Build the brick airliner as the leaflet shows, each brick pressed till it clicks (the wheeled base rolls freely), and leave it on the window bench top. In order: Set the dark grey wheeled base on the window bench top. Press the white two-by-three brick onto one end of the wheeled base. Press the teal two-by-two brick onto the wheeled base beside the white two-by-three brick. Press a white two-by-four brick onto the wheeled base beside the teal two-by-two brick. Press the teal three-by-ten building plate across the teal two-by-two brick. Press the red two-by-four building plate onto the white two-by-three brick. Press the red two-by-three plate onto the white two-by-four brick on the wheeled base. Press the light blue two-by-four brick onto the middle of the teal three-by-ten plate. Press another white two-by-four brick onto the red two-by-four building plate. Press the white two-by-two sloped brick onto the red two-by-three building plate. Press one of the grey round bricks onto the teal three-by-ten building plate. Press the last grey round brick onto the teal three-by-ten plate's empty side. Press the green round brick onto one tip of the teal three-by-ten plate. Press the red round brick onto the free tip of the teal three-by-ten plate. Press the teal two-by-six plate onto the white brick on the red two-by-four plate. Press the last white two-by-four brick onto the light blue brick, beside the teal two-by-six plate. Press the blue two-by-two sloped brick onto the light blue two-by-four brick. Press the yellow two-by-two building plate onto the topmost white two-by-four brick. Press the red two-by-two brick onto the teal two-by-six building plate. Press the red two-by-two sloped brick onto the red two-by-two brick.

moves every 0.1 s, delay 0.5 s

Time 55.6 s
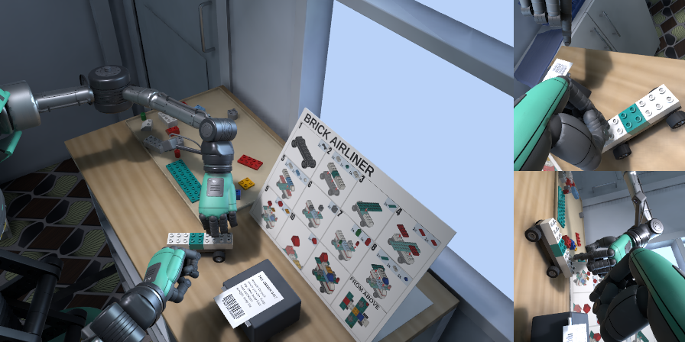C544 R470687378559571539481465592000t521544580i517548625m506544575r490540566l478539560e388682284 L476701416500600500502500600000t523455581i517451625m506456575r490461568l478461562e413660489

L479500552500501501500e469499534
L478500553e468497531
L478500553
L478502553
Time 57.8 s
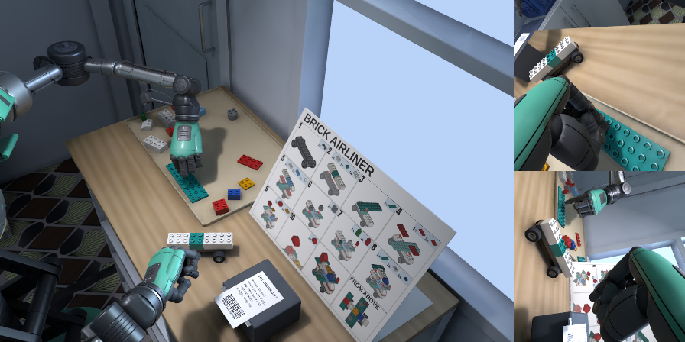C544 R470687378559571539481465592000t521544580i517548625m506544575r490540566l478539560e388682284 L453713472500600500502500600000t521456580i517453624m506456575r490459566l478461560e378662521

L504493505
L502485502i500498501
L500481500i500498501
L500482499501500500500
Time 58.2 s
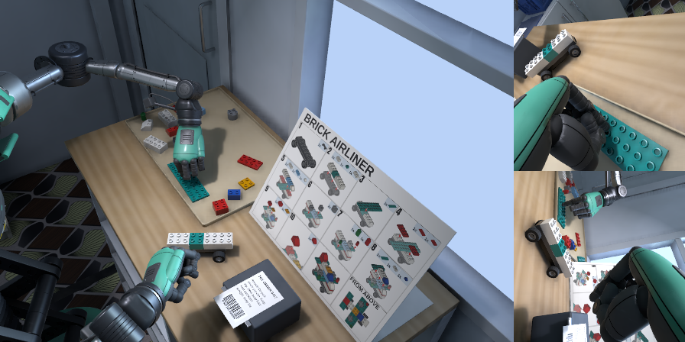C544 R470687378559571539481465592000t521544580i517548625m506544575r490540566l478539560e388682284 L454715473500600500502500600000t521456580i517453624m506456575r490459566l478461560e379662520

L500488499
hold
hold
hold
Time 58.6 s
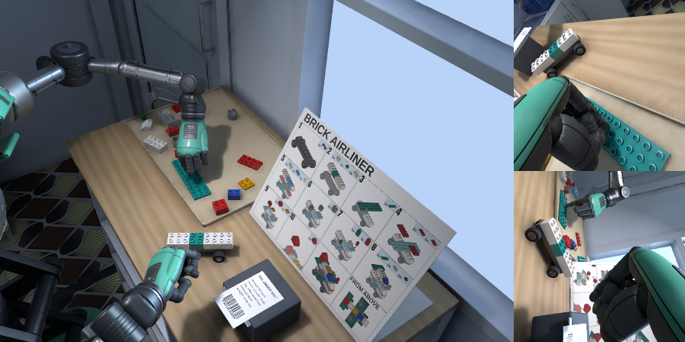C544 R470687378559571539481465592000t521544580i517548625m506544575r490540566l478539560e388682284 L456711475500600500502500600000t521456580i518453624m506456575r490459566l478461560e380661520

Lt500499502i499497501
Lt500500515i498483504
Lt497517537i497465504
Lt495545542i498455501
Lt495551528i500460496l501500500
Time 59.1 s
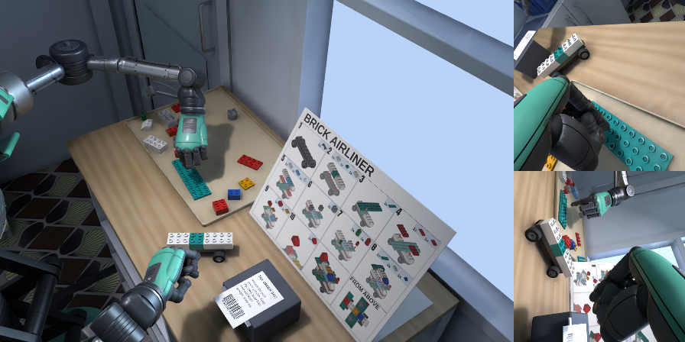C544 R470687378559571539481465592000t521544580i517548625m506544575r490540566l478539560e388682284 L456708475500600501502499600000t521456580i518452625m506456575r490459566l478461560e380660520

Lt497540509i500473495
Lt499520498
Lt500509498
Lt500504499i500497499
hold
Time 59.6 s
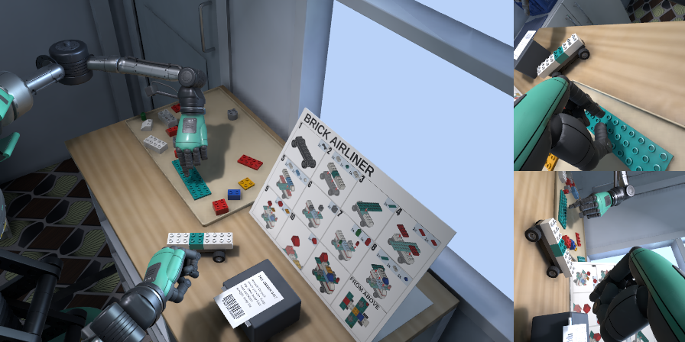C544 R470687378559571539481465592000t521544580i517548625m506544575r490540566l478539560e388682284 L456708475500600501502499600030t517481623i515415628m506456575r490459566l478461560e380660520

L500499500500496500500t499493501i500506501
L500497500500489500500t500489501i500512501
L500495501500481500500t500487501i500512501
L499496501500473500500t500489498i500512495
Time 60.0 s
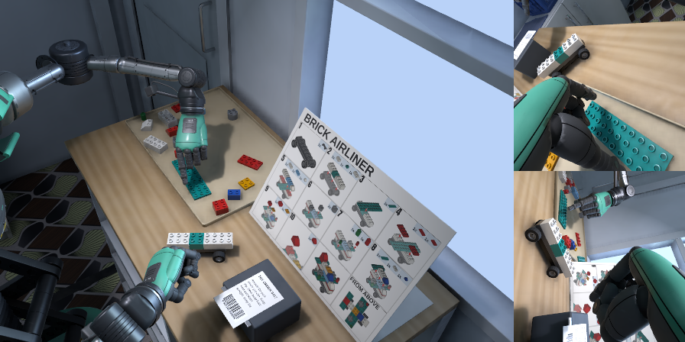C544 R470687378559571539481465592000t521544580i517548625m506544575r490540566l478539560e388682284 L456708475500600501502499600069t515510624i515396624m506456575r490459566l479461560e380660520

L499497501500467500500t500489492i500513486
L500498501500464500500t500487484i501513483
L500498500500463500500t500490484i501510487
L500499500500462500500t501491489i501503494
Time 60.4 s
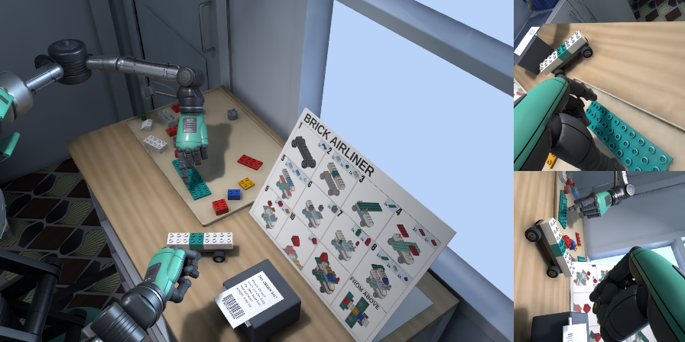C544 R471687378559571539481465592000t521544580i517548625m506544575r490540566l478539560e388682284 L456707475500600501495499600062t515506624i515401625m506456575r490459566l479461560e378660521

L500499500500462500500i500503499
L500500500500462500500i500503500
L500500500500462500500i500501500
L500501501500461500500t500496499i501504499m500500498r500500499l500499499
